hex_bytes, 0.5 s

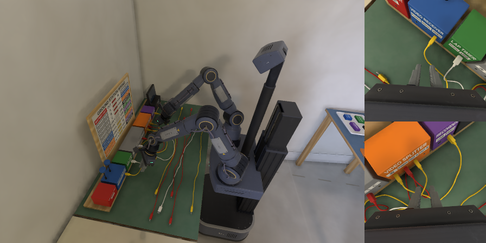R -125 911 1041, -33 88 35, 68 -3 73, 20. L -193 910 662, -39 91 -16, -40 -1 92, 20. Base. Camera 988, 2 65 76, 100 -4 0

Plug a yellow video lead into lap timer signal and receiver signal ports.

939D999205FA859B75D1F75459D8019D0806439D1F800800800
